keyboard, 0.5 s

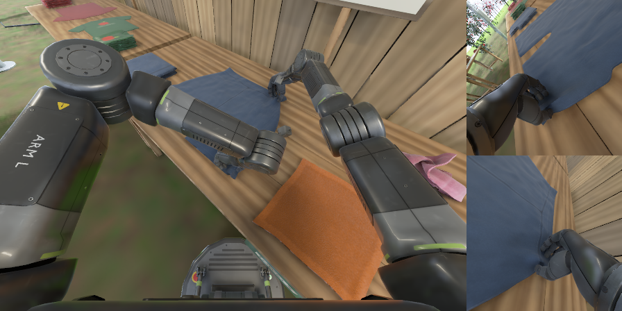R 199 445 632, 11 99 8, -53 -1 85, 29, tips 15 24 125, 21 72 126, 4 63 126, -12 62 122, -28 63 109. L 4 446 267, 0 100 1, 67 1 -74, 29, tips 15 -25 124, 21 -71 126, 4 -69 125, -12 -63 122, -28 -62 109. Base. Head 0 47. Camera 1262, 0 83 56, 100 0 0

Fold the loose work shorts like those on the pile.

R> a2 w3 x22 thumb 0 7 -1 index 0 -5 -1 middle 0 -8 -1 ring 0 -9 0 little 0 -8 0 L> a2 w2 x17 thumb 0 -7 0 index 0 6 0 middle 0 7 0 ring 0 8 0 little 1 8 0
